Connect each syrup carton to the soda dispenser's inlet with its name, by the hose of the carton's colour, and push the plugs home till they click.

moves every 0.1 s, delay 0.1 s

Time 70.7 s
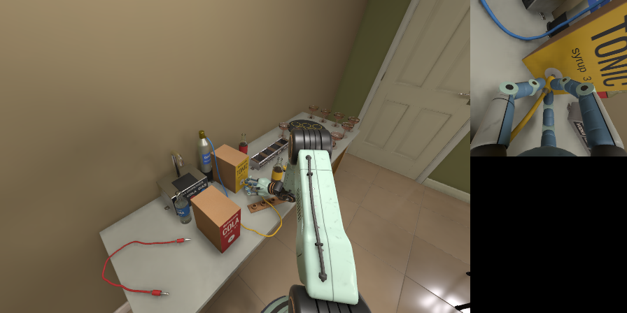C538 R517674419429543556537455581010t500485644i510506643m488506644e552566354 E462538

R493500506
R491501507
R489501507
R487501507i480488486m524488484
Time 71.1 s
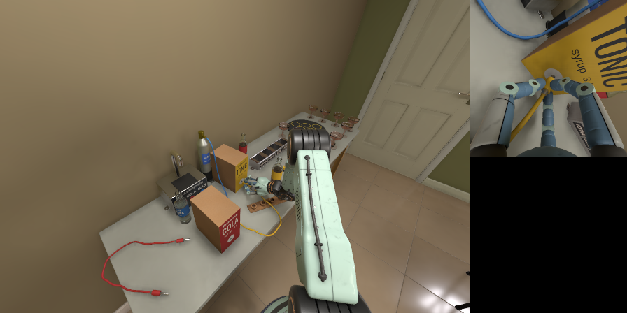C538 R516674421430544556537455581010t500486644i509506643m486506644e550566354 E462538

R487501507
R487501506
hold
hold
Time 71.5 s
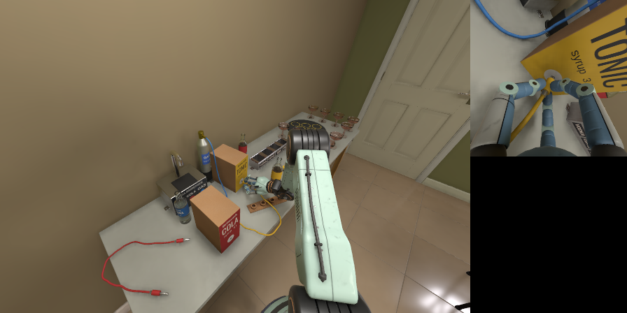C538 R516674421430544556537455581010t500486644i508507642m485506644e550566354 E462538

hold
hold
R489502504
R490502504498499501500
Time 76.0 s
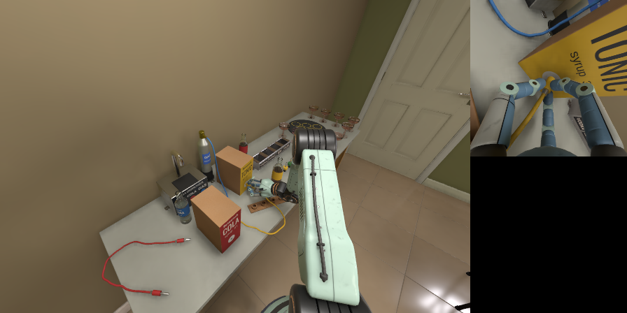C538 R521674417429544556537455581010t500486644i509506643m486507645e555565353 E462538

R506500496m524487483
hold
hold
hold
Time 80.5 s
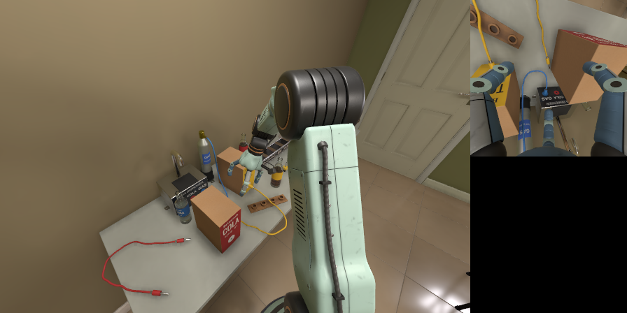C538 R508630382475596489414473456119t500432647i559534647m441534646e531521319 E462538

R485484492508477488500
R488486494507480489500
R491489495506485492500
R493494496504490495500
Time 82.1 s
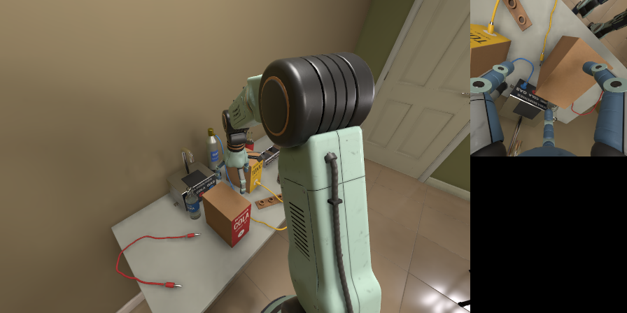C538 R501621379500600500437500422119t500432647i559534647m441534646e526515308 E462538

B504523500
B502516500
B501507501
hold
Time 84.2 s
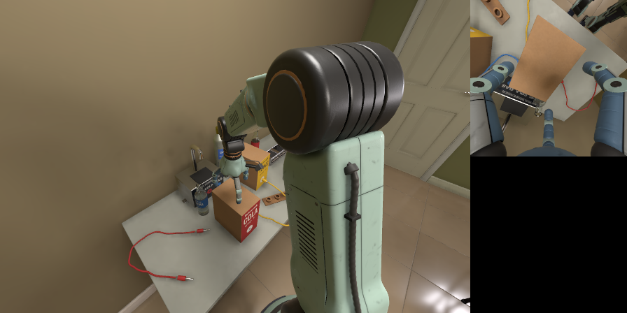C538 R499621368500600500430500428119t500432647i559534647m441534646e525512299 E462538

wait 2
Rt500493499i506504499m494503499
Rt500480495i519511495m481511495
Rt500469488i530517488m470517488
Rt500468483i530517483m470517484
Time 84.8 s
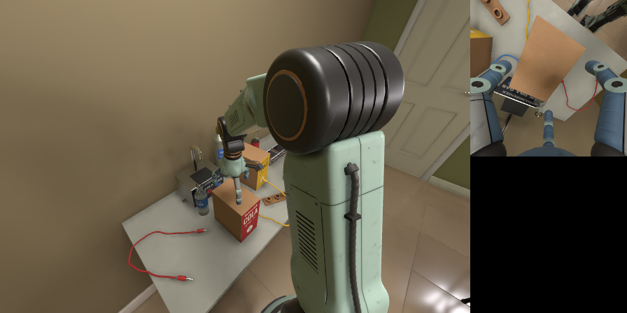C538 R499621368500600500430500429134t500424645i565538646m435538645e525512299 E462538

Rt500480487i520512486m480512486
Rt500489491
hold
hold
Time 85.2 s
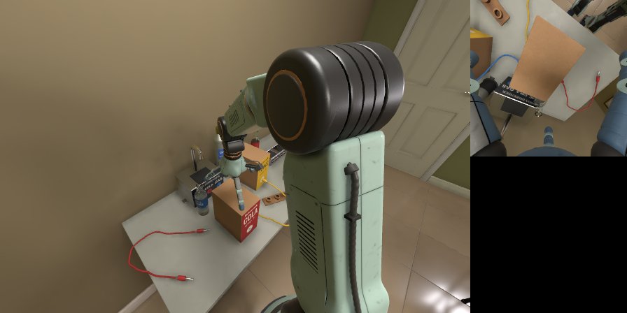C538 R499621368500600500430500429142t500393629i594555630m406555630e525512299 E462538

R499506500t500504503i496497503m504497503
R498513500500499500500t500505504
R497522500m505497503
R496528499t500506505i496498502m505497503
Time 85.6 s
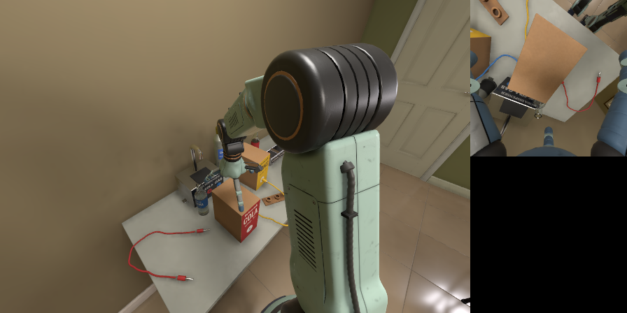C538 R498624368500600500430500428142t500394630i592553632m408553631e524512301 E462538

R497529499i496498502m504498503
R499526499t500510507i491495506m508496506
R500520500t500512509i490494509m511494509
R500514500t500511508i490494508m510494508
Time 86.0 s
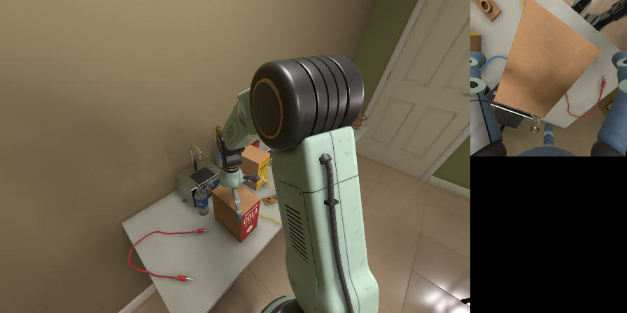C538 R497636368500600500431500428142t500401635i587550635m414550635e521516307 E462538

R500508500t500510507i489494508m510494508
Rt500501501i495497503m505497503
Rt500509503i485491506m515491506
Rt500514504i479487507m522487507
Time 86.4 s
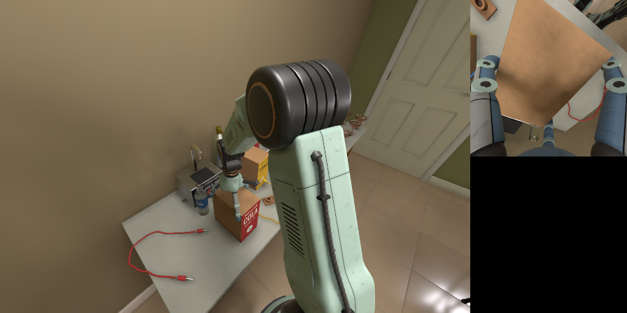C538 R497640368500600500431500428142t500413644i576544643m424544644e520517309 E462538

Rt500522506i470482508m530482508
Rt500523506i467480507m534480507
Ri469481506m532480506
Rt500529506i466478506m535477506
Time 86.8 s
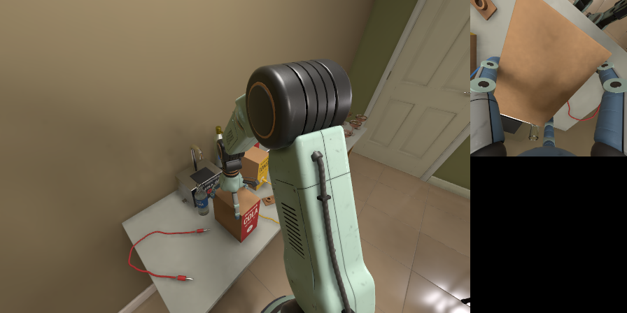C538 R497640368500600500430500428142t500418646i568541646m432541646e520517309 E462538

hold
R500501500t500528506i468477506m534476506
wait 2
R500498500i469476506m532475506
R500494499
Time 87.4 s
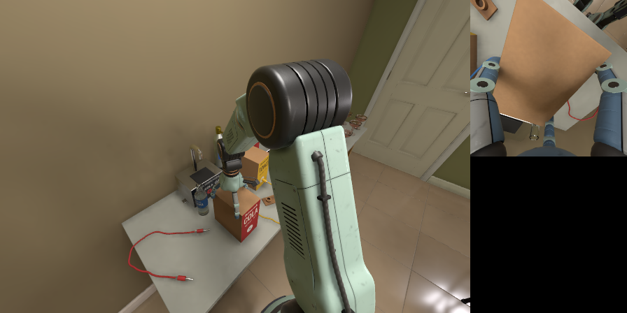C538 R497640368500600500430500428142t500418646i567541647m433541647e520517309 E462538

R499487499501500499500
R499481499t500529506i470476505m531475505
R500478500502500499500i466478505m535478505
R501479500
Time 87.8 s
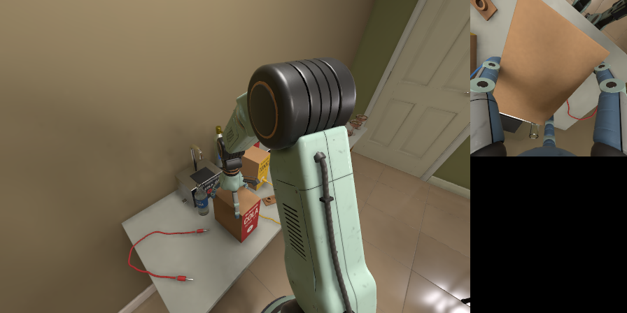C538 R497638367500600499430499428142t500418646i566540648m434541648e521516307 E462538

R500475500
R500480500502499498500
Ri474480502m528474504
hold
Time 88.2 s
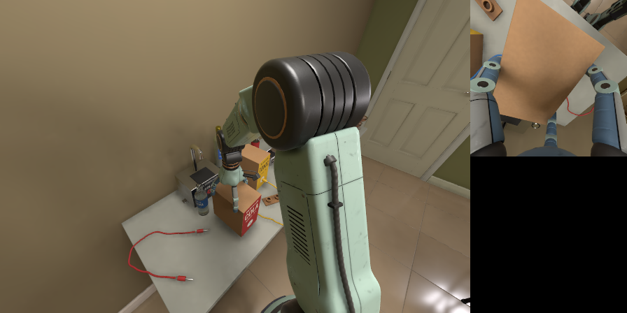C538 R497632368500600500431500428133t500418646i556538651m441544649e522515304 E462538

hold
R498491498502501499500
R496490495502502499500
R494490491
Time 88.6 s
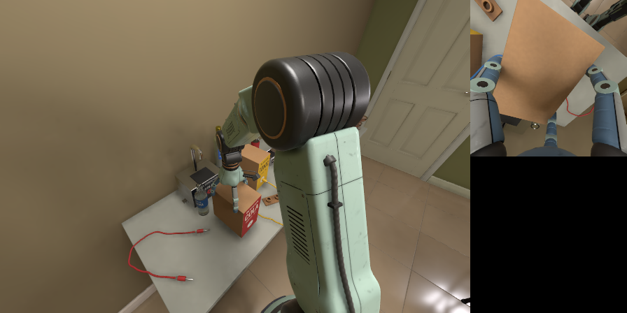C538 R497633367500600499431500428133t500418646i556539651m441544649e522515304 E462538

R492490489502501499500
R489490487502502499500
R486490485503502499500
R484491483503501498500
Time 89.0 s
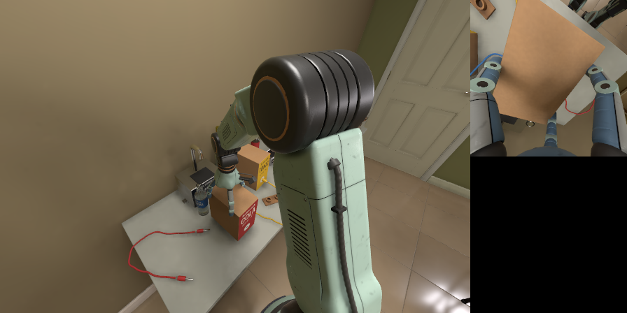C538 R493632363500600500429500430133t500418646i556539651m441544649e521514302 E462538

R481490481503501498500
R480490481502501499500
R480490481502502499500
R480490482
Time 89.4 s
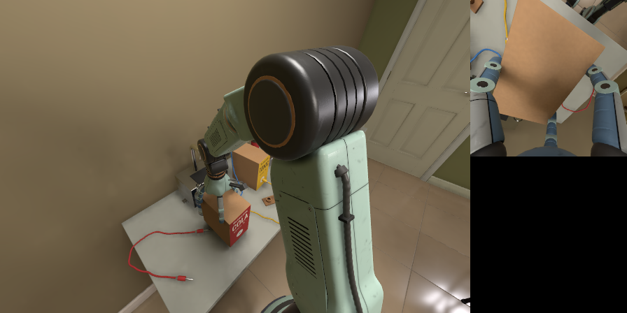C538 R485632356500600501427501431133t500418646i556539651m441544649e520512298 E462538

R479489483502501499500
R478489484502501499500
R477490486502501499500
R476491488
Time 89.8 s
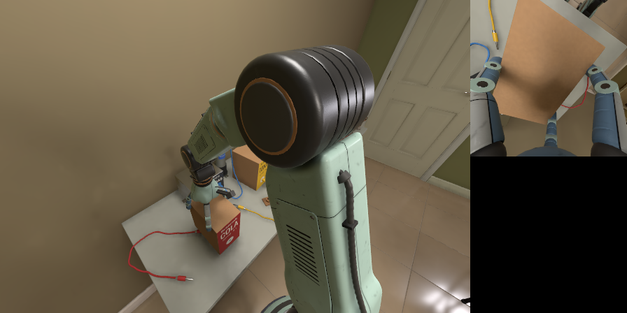C538 R475631348501600501426501433133t500418646i556539651m441544649e517512295 E462538

R475492490
R474492492
R474491495
R474491499
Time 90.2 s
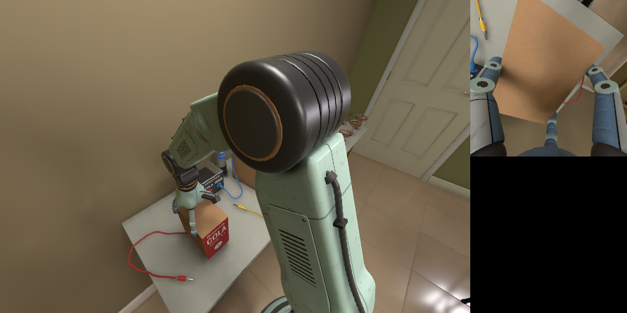C538 R464631344501600501425501434133t500418646i556539651m441544649e513514295 E462538

R475491503
R476491506
R476490509
R477490511
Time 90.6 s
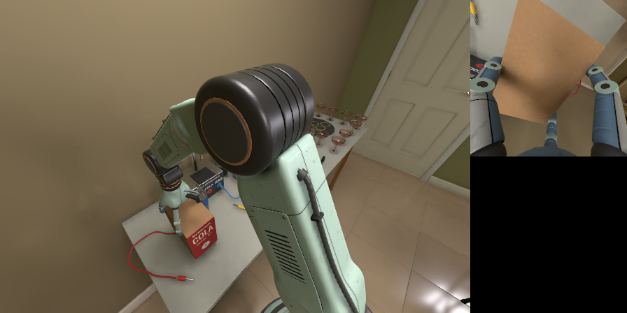C538 R452631345500600501425501433133t500418646i556539651m441544649e506517298 E462538

R477491512
R478491514
R479490515
R480490516
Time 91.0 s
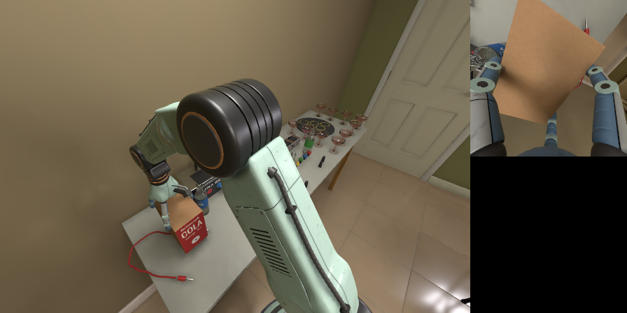C538 R442631351501600501425501433133t500418646i556539651m441544649e499523303 E462538

R480490517
R480490517
R481490517
R481492517
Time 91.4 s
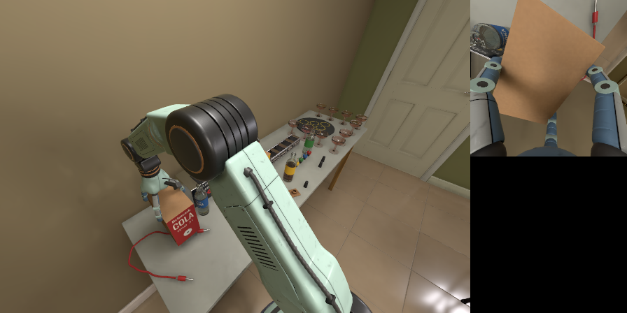C538 R432631359501600501425501433133t500418646i556539651m441544649e493529308 E462538

R481493518
R483493517
R485493516
R487493514
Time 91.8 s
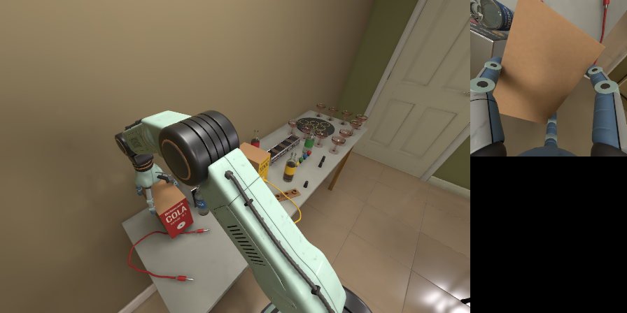C538 R424632367501600501426501433133t500418646i556539651m441544649e487538314 E462538

R488493512
R489494510
R490494509
R493494507
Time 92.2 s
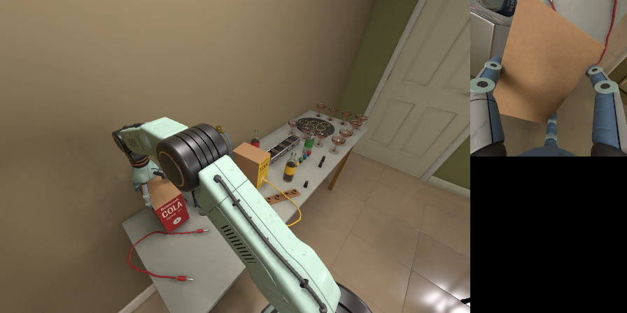C538 R418634373500600501425501433133t500418646i556539651m441544649e482547318 E462538

R495493505
R497493503502501499500
R498493503
R499494505500500499500
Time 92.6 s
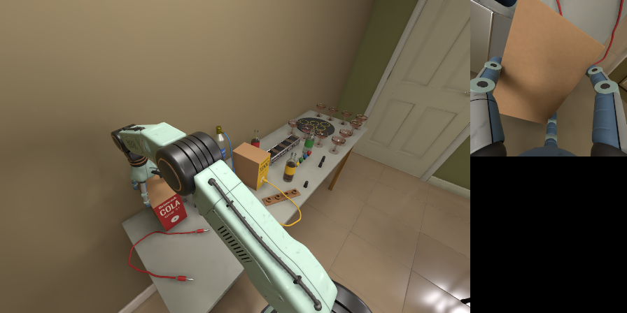C538 R415636376500600501425501434133t500418646i556539651m441544649e480552320 E462538

R500494507498500499500
R500495508497500498500
R501495508497500498500
R501494506498500499500
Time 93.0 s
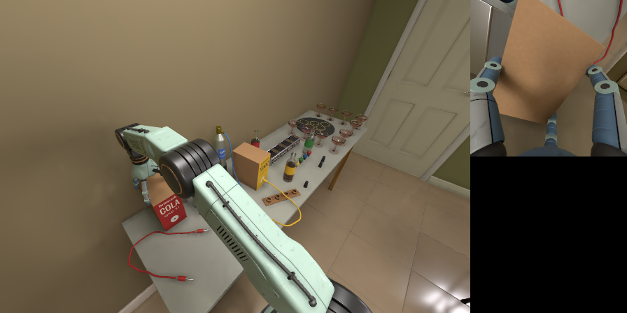C538 R414638379501600495425497434133t500418646i556539651m441544649e478562325 E462538

R501494503500499499500
R501493501
hold
hold
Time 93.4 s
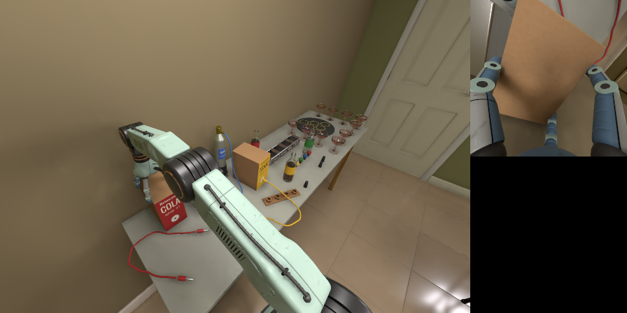C538 R414638381501600492425495434133t500418646i556539651m441544649e477566327 E462538

hold
R501496501500500499500
R501500502
R501500502
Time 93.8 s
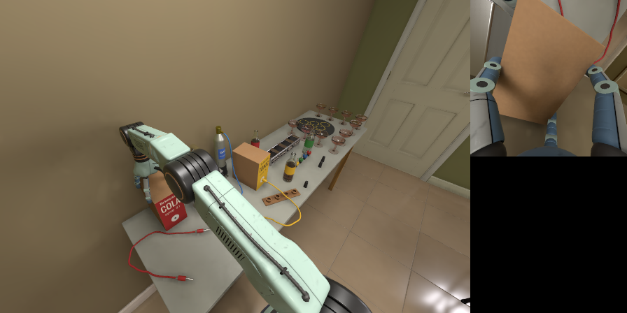C538 R414639382501600491425495434133t500418646i556539651m441544649e477567328 E462538

R501500501500500499500
hold
hold
hold
R501509500499500500500t500522505i481485502m522481504
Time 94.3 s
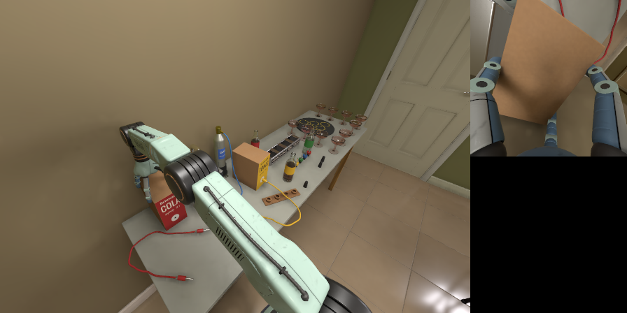C538 R414639382501600491425495434133t500418646i556539651m441544649e476569328 E462538

Rt500507503i494495502m507494503
Rt500499500i501501500m499501500
Rt500497500i502502500m497501500
Rt500496499i503502499m496501499
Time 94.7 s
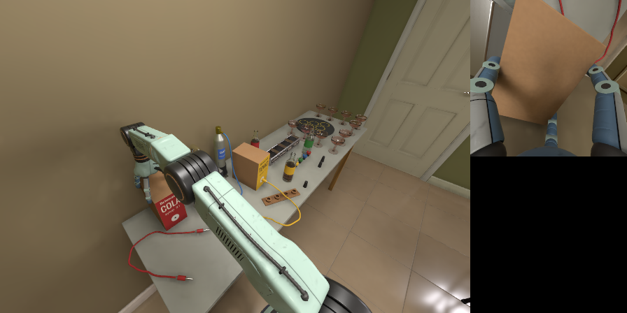C538 R413639382500600491425494434139t500415645i559540650m439547648e476569329 E462538

Rt500489494i518506491m484504492
Rt500490493i523508488m481504490
Ri519505490m480504489
Rt500499499i508502496m484501491
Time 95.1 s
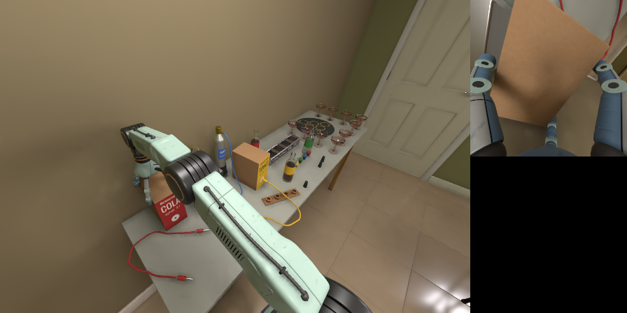C538 R414640382500600491425494434142t500406640i572545644m428550643e476569329 E462538

Rt500502501m495496498
Rt500503502m502495503
Rt500503501
hold
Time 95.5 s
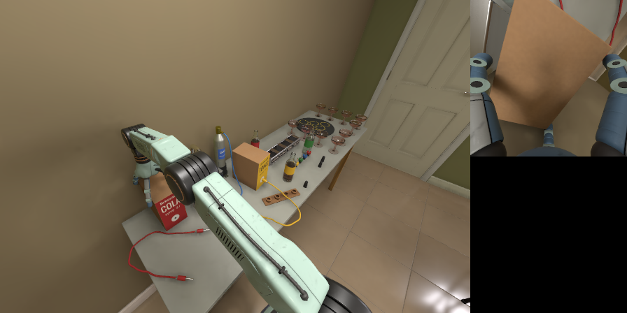C538 R414641382501600490425494434142t500405639i580547640m416549637e476570329 E462538

Rm504498503
Rm505498503
Rm505497503
Rm505497503
R501500499m505497504
R502494498m505497504
R505487496m506497504
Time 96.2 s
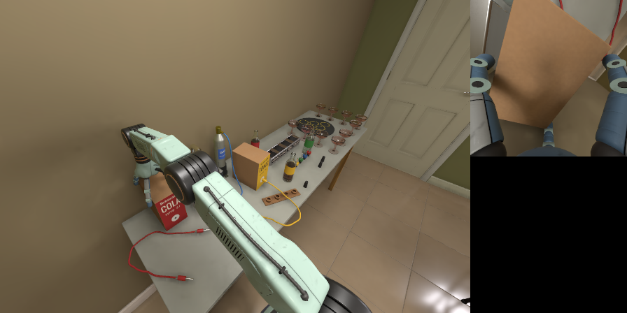C538 R414640382501600490425494434142t500407640i580547640m417548639e476569329 E462538

R509476492501500500500m505497503
R513467488502499500500
R516465484504497500500m501499500
R516470482506496501500m497501498
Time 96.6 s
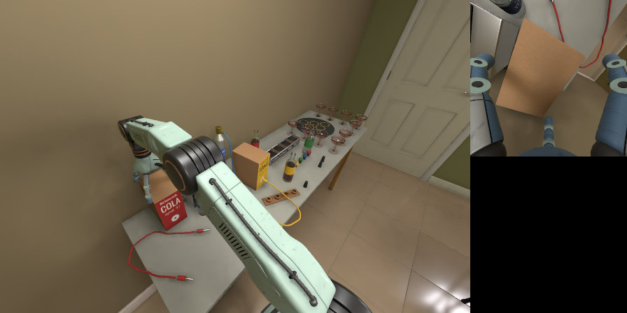C538 R419628377501600494427496432142t500407640i580547640m423545642e482551322 E462538

R513478485505497501500
R509487489504498500500
R504495495m498501499
hold
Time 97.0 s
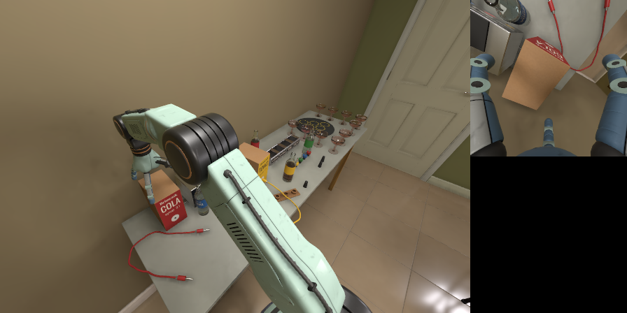C538 R423621372500600500429500429142t500407640i580547640m420546640e487540316 E462538

R500500501
hold
hold
Rt500501501i499499501m501499501
Rt500505504i496497503m504498503
